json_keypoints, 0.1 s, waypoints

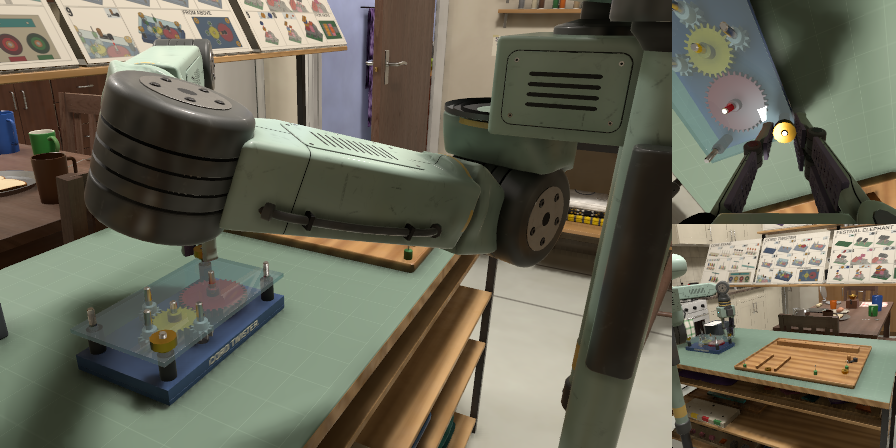R 623 37 83, 0 -1 -100, 94 -34 0, 26. Base. Camera 127 559 384, 44 -82 -36, -88 -47 0
{"arm": {"points": [623.6, 37.5, 202.7, 601.9, 44.5, 82.7, 644.8, 28.9, 82.7]}, "base": [0.0, 0.0, 0.000]}

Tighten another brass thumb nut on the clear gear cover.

{"arm": {"points": [623.1, 38.4, 202.9, 616.7, 57.2, 82.6, 630.1, 16.9, 83.1]}, "base": [0.0, 0.2, 0.001]}
